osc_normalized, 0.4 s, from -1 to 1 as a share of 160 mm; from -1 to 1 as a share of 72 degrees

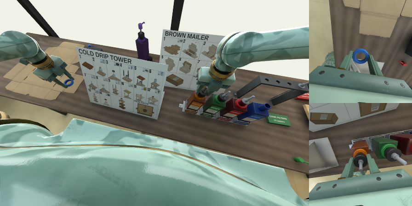R 403 -141 179, 0 0 -100, 4 -100 0, 37. L 347 539 122, 0 -1 -100, 99 -11 0, 45. Base. Camera 121 14 567, 42 10 -90, 22 -97 0

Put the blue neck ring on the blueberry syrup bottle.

[0.001, -0.002, -0.002, 0.000, 0.001, -0.659, 0.41, 0.000, 0.000, 0.000, 0.000, 0.000, 0.000, 0.23, 0.000, 0.000, 0.000]
